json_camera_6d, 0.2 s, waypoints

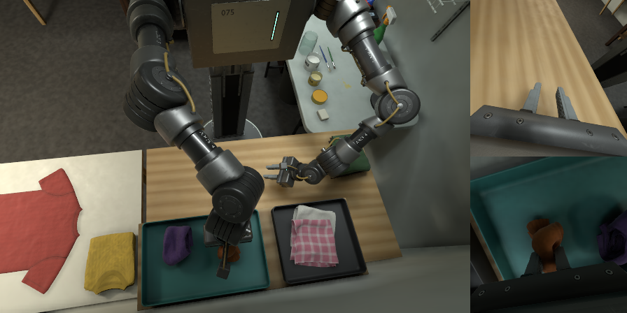R -21 229 671, -4 48 88, -99 9 -10, 20. L 135 64 1009, -69 6 72, 32 -87 37, 30. Base. Camera 1831, 5 -38 -92
{"right": {"position": [-0.021, 0.229, 0.671], "rotation": [0.129, 0.873, -0.471, -0.991, 0.093, -0.098], "gripper": 0.020}, "left": {"position": [0.135, 0.064, 1.009], "rotation": [-0.648, -0.489, -0.584, 0.319, -0.871, 0.374], "gripper": 0.030}, "base": [0.000, 0.000, 0.000]}

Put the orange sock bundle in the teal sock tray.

{"right": {"position": [-0.021, 0.229, 0.671], "rotation": [0.128, 0.877, -0.463, -0.991, 0.094, -0.095], "gripper": 0.028}, "left": {"position": [0.134, 0.064, 1.008], "rotation": [-0.648, -0.489, -0.584, 0.319, -0.871, 0.374], "gripper": 0.030}, "base": [0.000, 0.000, 0.000]}
